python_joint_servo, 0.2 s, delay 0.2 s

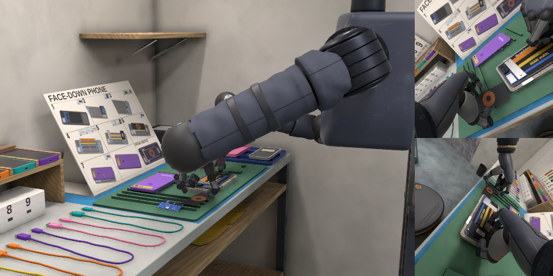R joints 14 40 -12 104 77 -88 -59, 439 -245 870, 0 0 -100, 14 99 0, 13, tips 16 26 107, 17 65 107, 6 43 68, -10 40 61, -21 40 55. L joints 62 17 -92 113 24 -89 88, 437 -36 874, -1 0 -100, -99 14 1, 35, tips 15 -13 110, 16 -81 111, 7 -44 74, -10 -40 66, -22 -39 59. Torso joints 730. Base. Camera 54 1215 1291, 27 -94 -20, -96 -27 0
right.servo_j([0.243, 0.703, -0.202, 1.823, 1.337, -1.541, -1.027])
right.gripper.move(0.013)
right.move_thumb(0.016, 0.026, 0.107)
right.move_index(0.017, 0.065, 0.107)
right.move_middle(0.006, 0.043, 0.068)
right.move_ring(-0.010, 0.040, 0.061)
right.move_little(-0.021, 0.040, 0.055)
left.servo_j([1.075, 0.301, -1.614, 1.967, 0.423, -1.556, 1.531])
left.gripper.move(0.035)
left.move_thumb(0.015, -0.013, 0.110)
left.move_index(0.016, -0.081, 0.111)
left.move_middle(0.007, -0.044, 0.074)
left.move_ring(-0.010, -0.040, 0.066)
left.move_little(-0.022, -0.039, 0.059)
torso.move(0.730)
base.move(0.000, 0.000, 0.000)

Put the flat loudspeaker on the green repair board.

right.servo_j([0.250, 0.708, -0.200, 1.834, 1.342, -1.550, -1.012])
right.gripper.move(0.010)
right.move_thumb(0.017, 0.028, 0.106)
right.move_index(0.018, 0.062, 0.107)
right.move_middle(0.006, 0.043, 0.069)
right.move_ring(-0.010, 0.041, 0.060)
right.move_little(-0.020, 0.040, 0.055)
left.move_thumb(0.015, -0.012, 0.111)
left.move_index(0.016, -0.080, 0.111)
base.move(0.000, 0.000, 0.001)
